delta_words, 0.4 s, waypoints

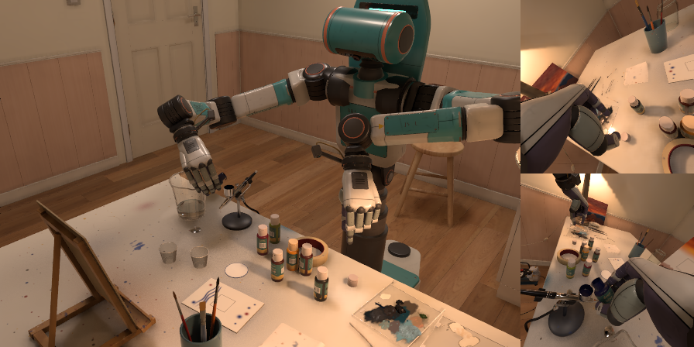R -121 531 1021, 33 94 1, 27 -8 -96, 21, tips 16 30 122, 21 66 123, 4 66 123, -12 64 119, -28 63 107. L 191 531 797, -4 100 -1, -1 1 100, 16, tips 15 -23 122, 15 -72 123, 6 -36 87, -8 -31 78, -18 -33 71. Camera 1398, 0 44 90, 100 0 0

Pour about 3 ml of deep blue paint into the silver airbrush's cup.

R right 2 up 15 near 2 tipaway 4 tipright 16 close 15t501520493i500491498m501496499r500497499l501500500 L left 53 up 67 away 21 tipnear 1 ccw 3 tipleft 5 close 1t500501500i500500500m500500500r500500499l500500501
